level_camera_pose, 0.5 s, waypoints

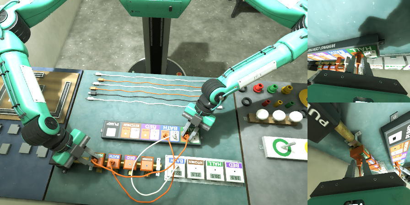R -221 657 95, 49 83 -27, 48 0 88, 22. L 131 693 194, -37 77 -53, 82 0 -57, 22. Base. Camera 747, 0 90 44, 100 0 0
R445664274549583473548500588022 L533673299463577447582500443022 B500500500

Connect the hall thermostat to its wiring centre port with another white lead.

R439654278548584472548502588022 L536666303465578449582499442022
